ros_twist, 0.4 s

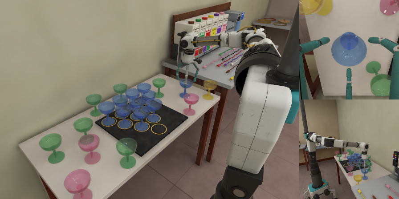R 421 -717 112, 0 0 -100, 71 71 0, 114, tips 0 -64 199, 55 32 200, -55 32 200. Base. Camera 76 495 771, 38 -74 -55, -89 -46 0

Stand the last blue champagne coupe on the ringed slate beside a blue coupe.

twist: {linear: {x: 0.000, y: 0.000, z: -0.008}, angular: {x: 0.00, y: 0.00, z: 0.00}}
gripper: {position: 0.094}
thumb: {thumb_x: 0.000, thumb_y: 0.032, thumb_z: 0.000}
index: {index_x: -0.026, index_y: -0.016, index_z: 0.000}
middle: {middle_x: 0.026, middle_y: -0.016, middle_z: 0.000}
cmd_vel: {linear: {x: 0.000, y: 0.000}, angular: {z: 0.000}}
